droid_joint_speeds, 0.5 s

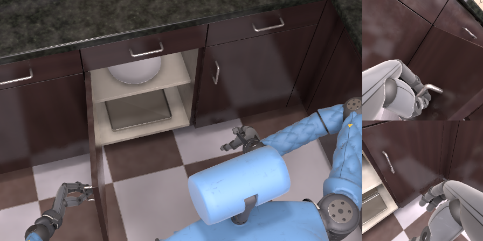R joints 118 40 -125 129 -149 76 -1, 598 -161 578, 38 49 -78, 54 -81 -24, 63, tips 16 7 124, 27 86 125, 6 87 125, -16 87 121. L joints 19 67 -28 94 -9 29 136, 563 321 536, 10 -93 -35, -99 -11 0, 0, tips 15 -45 121, 24 -50 124, 6 -50 124, -14 -58 120. Torso joints 51. Camera -203 326 2255, 47 -18 -86, -28 -96 5

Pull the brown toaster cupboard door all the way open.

[0.00, 0.00, 0.00, 0.00, 0.00, 0.00, 0.00, 0.34, 0.000, 0.000, 0.000, 0.000, 0.000, 0.000, 0.000, 0.000, 0.000, 0.000, 0.000, 0.000, 0.08, 0.01, -0.05, -0.12, -0.02, 0.13, 0.04, 1.00, 0.000, 0.000, 0.000, 0.000, 0.000, 0.000, 0.000, 0.000, 0.000, 0.000, 0.000, 0.000, 0.000]
